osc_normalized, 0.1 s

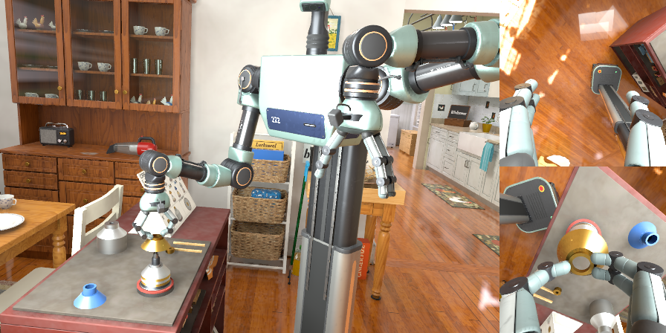R 437 -246 184, -2 1 -100, 98 -18 -2, 26, tips 0 -25 130, 12 18 131, -12 19 131. L 358 374 500, 0 0 -100, 0 -100 0, 126, tips 0 75 145, 12 -74 147, -12 -74 147. Base. Camera 962 785 667, -64 -74 -21, -76 64 5

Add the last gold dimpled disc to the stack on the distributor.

[0.003, -0.002, -0.031, 0.004, 0.016, 0.000, 0.81, 0.000, 0.000, 0.000, 0.000, 0.000, 0.000, 0.000, 0.000, 0.000, 0.000, 0.000, 0.000, 0.000, 0.000, 0.000, -1.00, 0.000, 0.000, 0.000, 0.000, 0.000, 0.000, 0.000, 0.000, 0.000, 0.000, 0.000, 0.000]
